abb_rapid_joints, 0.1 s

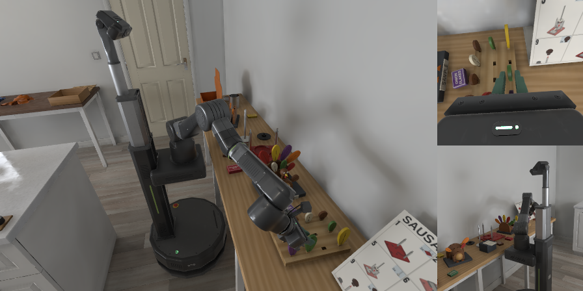R joints 68 67 34 44 67 -81, 434 -684 109, 70 -1 -72, -1 -100 0, 20. Torso joints 455. Base. Camera 107 -1051 744, 13 84 -53, 98 -19 -5
MoveAbsJ [68.5,66.8,33.6,44.4,67.1,-81.3], vmax, fine, tool0;
g_MoveTo 19.7;
Set_torso [455.0];
Set_base [0.0,0.0,0.0];

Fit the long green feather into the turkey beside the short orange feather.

MoveAbsJ [67.7,68.3,33.2,44.6,65.7,-81.6], vmax, fine, tool0;
Set_base [0.0,0.2,0.0];
